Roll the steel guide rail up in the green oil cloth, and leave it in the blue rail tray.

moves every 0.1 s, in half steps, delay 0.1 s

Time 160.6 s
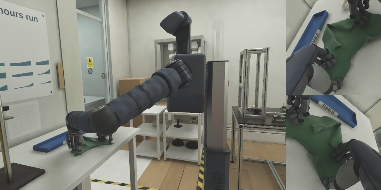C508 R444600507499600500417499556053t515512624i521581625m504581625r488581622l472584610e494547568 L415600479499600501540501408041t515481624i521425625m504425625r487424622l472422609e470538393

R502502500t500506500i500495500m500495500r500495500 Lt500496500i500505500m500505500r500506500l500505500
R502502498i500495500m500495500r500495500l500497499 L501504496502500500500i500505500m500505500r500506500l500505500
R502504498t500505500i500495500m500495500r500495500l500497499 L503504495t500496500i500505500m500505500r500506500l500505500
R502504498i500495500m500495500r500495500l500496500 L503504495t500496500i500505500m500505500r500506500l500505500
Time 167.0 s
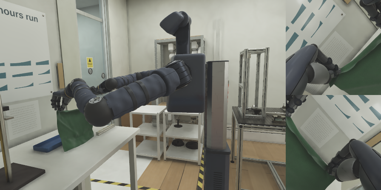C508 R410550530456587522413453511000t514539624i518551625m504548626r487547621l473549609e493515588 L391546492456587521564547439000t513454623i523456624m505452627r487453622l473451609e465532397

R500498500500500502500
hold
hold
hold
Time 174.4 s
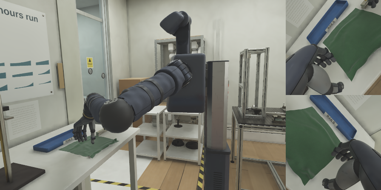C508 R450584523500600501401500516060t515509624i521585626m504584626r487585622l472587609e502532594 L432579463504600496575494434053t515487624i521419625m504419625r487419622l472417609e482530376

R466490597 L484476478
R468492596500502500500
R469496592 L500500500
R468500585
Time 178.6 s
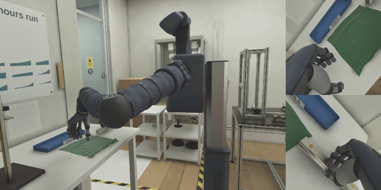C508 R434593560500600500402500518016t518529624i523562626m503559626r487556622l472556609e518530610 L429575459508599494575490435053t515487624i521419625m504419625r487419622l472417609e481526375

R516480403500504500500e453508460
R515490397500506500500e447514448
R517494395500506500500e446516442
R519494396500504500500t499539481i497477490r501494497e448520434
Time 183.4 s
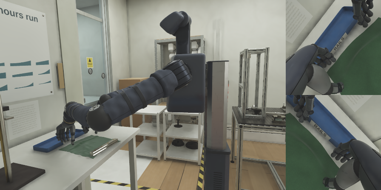C508 R417592528500600500402500522054t515513624i520581625m504581626r487581622l472583609e495534584 L398592493500600500571500430053t515487624i521419625m504419625r487419622l472417609e462540411

R505516503500500502500 L500516502
R507522504 L502522502502500502500
R507522504 L502522502
R506522501 L500522500
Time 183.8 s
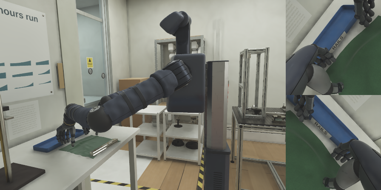C508 R418595529499600500402499522054t515513624i520581625m504581626r487581622l472583609e496535584 L398595493499600501571501430053t515487624i521419625m504419625r487419622l472417609e462542411

R502520500e500504498 L500520500
R500516500502500502500 L500516500
R500510500 L500510500
L500504500
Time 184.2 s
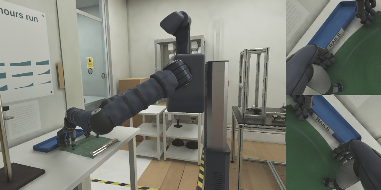C508 R419599529498600500402498522054t515513624i520581625m504581626r487581622l472583609e497537584 L398600493499600501571502430053t515487624i521419625m504419625r487419622l472417609e463544412

L500504500
R500506500
hold
Rt500506500i501496500m500495500r500495500l500495500 Lt501495500i500504500m500504500r500505500l500505500
Ri501495500 L500504498i500505500m500505500l500506500
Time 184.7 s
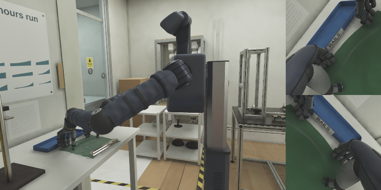C508 R419600529498600501402498522053t515513624i520581625m504581626r487581622l472583609e497537584 L398600493499600501571502430053t514487624i521419625m504419625r487419622l472417609e463544412

R502504500i500495500m500495500r500495500l500495500 Lt500495500i500505500m500505500r500505500l500506500
R504504499t500505500i500495500m500495500r500494500l500495500 L501504496t500496500i500505500m500505500r500506500l500506500
R504504499i500495500m500495500r500494500l500494500 L503504496t500496500i500505500m500505500r500506500l500506500
R504504501t501504500i500495500m500494500r500494500l500495500 L503504495t500496500i500505500m500505500r500506500l500506500
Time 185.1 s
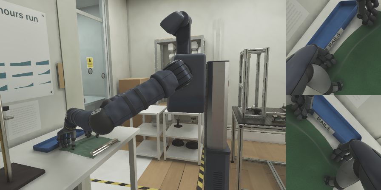C508 R420600529498600500402498521042t514518624i521575625m504574626r487574622l472577609e497537584 L399600493499600501571501430043t515483624i521425625m504425625r487426622l472424609e463544411

R504506501t501504500i500495500m500494500r500494500l500495500 L503504495t500496500i500505500m500505500r500506500l500505500
R506506499t501504500i500495500m500494500r500494500l500495500 L503504496t500496500i500505500m500505500r500506500l500505500
R506504499t501504500i500495500m500494500r500494500l500495500 L503504496t500496500i500505500m500505500r500506500l500505500
R506504501t501504500i500495500m500494500r500494500l500495500 L503504495t500496500i500505500m500505500r500506500l500505500
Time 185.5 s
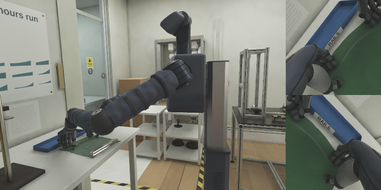C508 R421600529498600500402498522030t514523624i521568625m504567626r487566622l472570609e497538585 L400600492499600501571502430032t515479624i521432625m504432625r487434622l472432609e464544410

R504504501t500504500i500495500m500494500r500494500l500495500 L503504495t500496500i500505500m500505500r500506500l500505500
R504504499t500504500i500494500m500494500r500494500l500495500 L503504495t500496500i500505500m500505500r500506500l500505500
R506504499t500504500i500494500m500494500r500494500l500495500 L503504495t500496500i500505500m500505500r500506499l500505500
R506504501t500505500i500494500m500494500r501494499l500495500 L503504495t500496500i500505500m500505500r500506499l500505500
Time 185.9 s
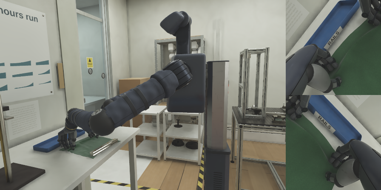C508 R422600529498600500402498521018t515527624i521562626m504559626r487558622l472563609e498538585 L400600491499600501571502430021t515474624i521438626m504438625r487442622l472438609e464544409

R506504501t501504500i500494499m500494499r501493499l500495500 L503504496t500496500i500506500m500505500r500506500l500505500
R506504499t500505500i500494499m500494499r500494500l500495500 L503504496t500496500i500506500m500505500r500505500l501505500
R506504499t500505500i500495500m500494500r500495500l500495500 L505504495t500495500i500506500m500505500r500505500l501505500
Rt500504500i500496500m500495500l500495500 L505504495t500495500i500506499m500505500r500504500l500505500
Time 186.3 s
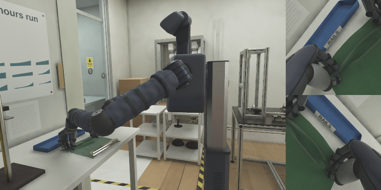C508 R423600528498600501402498521005t515533624i521554625m504551625r488550622l472557609e498538586 L401600491499600501571502430010t515470624i521445626m504445625r487449622l472445609e465544408

R504504501t500505500i500495499l501495500 L503504495t500495501i500506499m500505500l500505500
R504504501t500505500i500495499l501496500 Lt500495500i500505499m500505500
Rt500505500 L500504498t500494500m500505500
Rt500506500 Lt500493499
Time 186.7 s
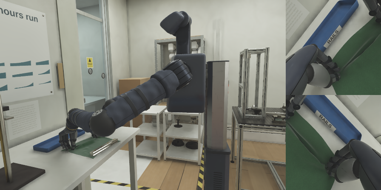C508 R424600528498600501402498521000t515537625i522550625m504547626r488547621l473550609e498538586 L402599490499600501571502430000t515465625i521451625m504450626r487453622l472451609e465544407

R502504500t500507500l500499500 L500504498t500496499m500501499
R502498500498500498500t500505499 L501498496t501488496i499507497m500503498
R502492500499500496500t501511496i499494498m501496498 L503490496498500498500t502480493i498511496m501506497
R507480497t503520492i498489496m501493497 L505478495t503475490i498513494m501507497
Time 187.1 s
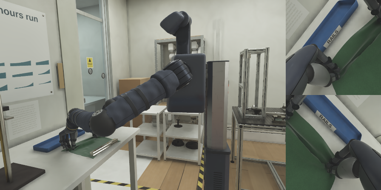C508 R424599528498600500402498521000t514540626i522549625m504549626r488547621l473549609e499538586 L402599490499600501571502430000t515464625i521451625m504453626r487453622l473451609e465544407

R512470492t503523490i498487494m501493496 L511470494e497482487
R518464491 L518466491
R520468490 L520468490
R513482495e497486505 L514480493
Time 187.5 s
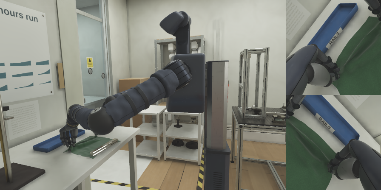C508 R427594527500600500402500521000t512541625i519547624m504547626r488547621l473549609e498536587 L404594488499600500571501430000t515462625i521451625m505453626r487453622l473451609e465541404

R504494499t503502499i502503501m500503499r500504500l500504500
hold
Rt503507498i501499499m500501499
R500500500t503514495i500493497m500497498
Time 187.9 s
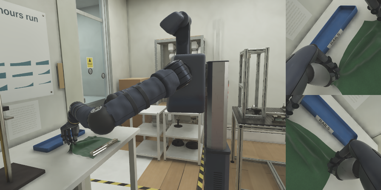C508 R428591526500600500402500521000t513541624i521550625m504550625r488550621l473552609e498534588 L406591487500600501571501430000t515462625i521451625m505453626r487453622l473451609e465540402

Rt502506499i500497499m500499500
R496502497t502501499i499500500m500502500r500503501l499503500
R491506496t501488501i500512502m500513502r499513502l499511502
R486508497t501474501i501522501m500525502r499524501l498522501
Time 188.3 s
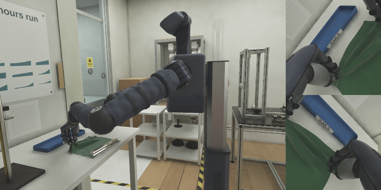C508 R428591526500600500402500521000t514543624i521551626m504551625r488552622l472553609e498534588 L406591487500600501571501430000t515462625i521451625m505453626r487453622l473451609e465540402

R486508497t501472500i500524500m500525500r500526499l500523500
R487508495i499518498r501517498
R487508495m500508498l502510498
R486508497i500505499r500502500l501505499
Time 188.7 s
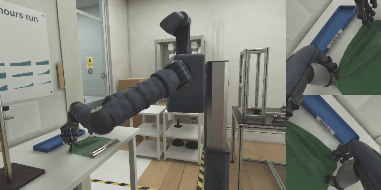C508 R425593525500600500402500521047t515515624i521576626m504578626r487580622l471578610e497535586 L406591487500600501571501430000t515462625i521451625m505453626r487453622l473451609e465540402

R487508495500500502500i500502500
R485508495
R485508495
R488506498 L500500500
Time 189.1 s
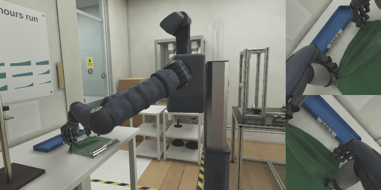C508 R422595524499600500402499521054t515512624i521581625m504581625r487582622l472583609e496536583 L406591487500600501571501430000t515462625i521451625m505453626r487453622l473451609e465540402

hold
R500504500
R502514500
R502520500
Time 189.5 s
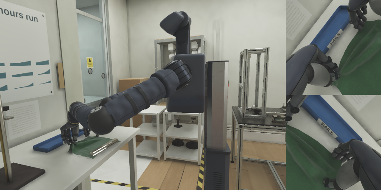C508 R420596524499600500402499521054t515512624i521581625m504581625r487582622l472583609e495536582 L406591487500600501571501430000t515462625i521451625m505453626r487453622l473451609e465540402

R500520500
R500514500
hold
hold
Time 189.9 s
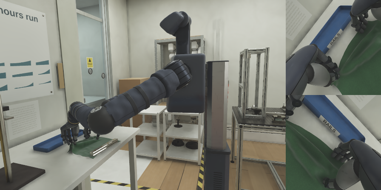C508 R420600524499600500402499521054t515512624i521581625m504581625r487582622l472583609e496538581 L406591487500600501571501430000t515462625i521451625m505453626r487453622l473451609e465540402

Rt500506500i500495500m500496500r500495500l500495500
R502504500
R504504499502500500500i500495500m500496500r500495500l500495500
R506504499t500504500i500495500m500496500r500495500l500495500
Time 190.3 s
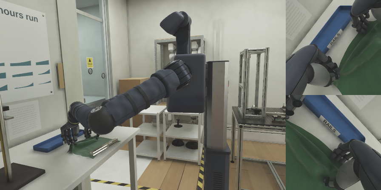C508 R421600524499600500402499521046t515516624i521577625m504578625r487577622l472579609e496538581 L406591487500600501571501430000t515462625i521451625m505453626r487453622l473451609e465540402

R506504499i500495500m500496500r500495500l500495500
R506504501t501503500i500495500m500496500r500494500l500495500
R506504501t501503500i500495500m500496500r500494500l500495500
R508504500i500495500m500496500r500495500l500495500
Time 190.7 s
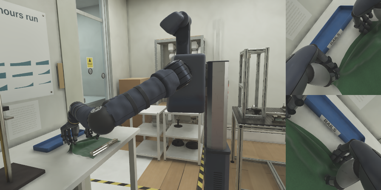C508 R422600523499600500402499521037t515520624i521571625m504573625r487570622l472572609e496538581 L406591487500600501571501430000t515462625i521451625m505453626r487453622l473451609e465540402

R508504500t500503500i500495500m500496500r500494500l500495500
R506504499i500495500m500496500r500494500l500495500
R506504499t500503501i500495500m500496501r500494500l500495500
R508504500t500503501i500495500m500496501r500494500l500495500
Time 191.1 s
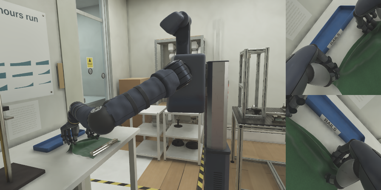C508 R423600523499600500402498521027t515524624i521564625m504568625r487563622l472566609e496539582 L406591487500600501571501430000t515462625i521451625m505453626r487453622l473451609e465540402

R508504500t500503500i500495500m500495500r500494500l500495500
R508504500t500504500i500495500m500494500r500494500l500495500
R506504499t500504500i500495500m500495500r500494500l500495500
R506504499t500504501i500495500m500495500r500494500l500494500
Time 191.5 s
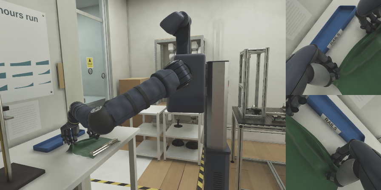C508 R424600523499600500402498521015t515529624i521558625m504561625r487555622l472559609e497539582 L406591487500600501571501430000t515462625i521451625m505453626r487453622l473451609e465540402

R508504500t500504500i500495500m500495500r500494500l500494500
Rt500505500i500495500m500495500r500494499l501494500
R504504501t500505500i500494500m500495500l501494500
Rt500505500i500494499m500495500
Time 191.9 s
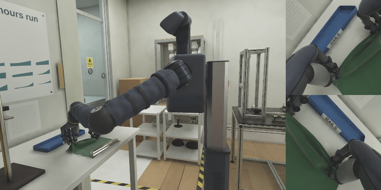C508 R425600523499600500402499521004t515535624i521552626m504555626r487548622l472552610e497539583 L406591487500600501571501430000t515462625i521451625m505453626r487453622l473451609e465540402

Rt500505500m500495500
R502504502t500506500m500494500
R504498501t500507498i500495498m500498499
R506490501498500498500t501516494i499490496m500496497e497488504
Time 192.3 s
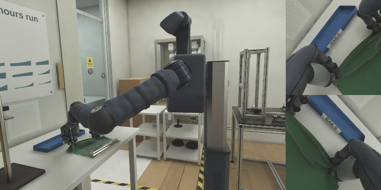C508 R425599522499600501402499521000t515537625i521551626m504550626r487547621l473549609e497539583 L406591487500600501571501430000t515462625i521451625m505453626r487453622l473451609e465540402

R507480497t502524491i498486494m500494496
R509470496t503525490i498485494m501493497
R513466495
R514468493
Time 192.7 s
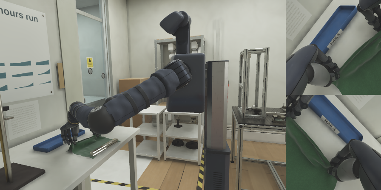C508 R427595522499600500402500521000t513538625i517551626m504549625r487547621l473549609e497537584 L406591488500600501571501430000t515462625i521451625m505453626r487453622l473451609e465540402

R509482494
hold
hold
hold
R513486495499500496500 L511484494497500495500
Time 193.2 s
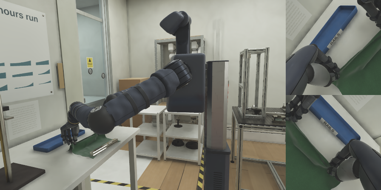C508 R429592521500600500402500521000t514537625i517551625m505549626r487547621l473549609e496535585 L406591488500600501571501430000t515462625i521451625m505453626r487453622l473451609e465540402

R525472487497500493500 L525466487495500493500
R534462482496500491500 L539448479496500491500
R539458479496500491500e495480505 L546440475494500489500
R544454476494500489500 L551440472493500486500
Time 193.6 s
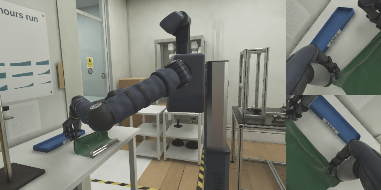C508 R434585518505600497402505521000t514538625i517551626m505549626r487547621l473549609e496534585 L412583484505600498571495430000t515462625i521451625m505453626r487453622l473451609e466537399

R548456475493500484500 L557446471491500484500
R553460472491500484500 L564452466489500482500
R555466470491500482500 L569460463490500480500
R559472469490500480500 L571470461490500480500
